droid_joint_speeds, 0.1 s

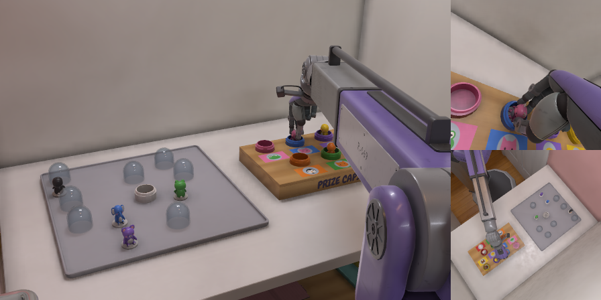R joints 59 85 241 4 -48 -6, 494 -699 73, 0 0 -100, 58 -82 0, 16, tips 15 30 122, 25 63 123, 7 57 123, -9 29 68, -18 31 61. Torso joints 641. Base. Camera 60 447 605, 44 -78 -43, -87 -49 0

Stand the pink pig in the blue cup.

[0.01, 0.01, 0.003, 0.08, -0.03, -0.16, 0.81, 0.000, 0.000, 0.000, 0.000, 0.000, 0.000, 0.000, 0.020, 0.000, 0.000, 0.000, 0.000, 0.000, 0.000, 0.000, 0.000, 0.000, 0.000, 0.00]
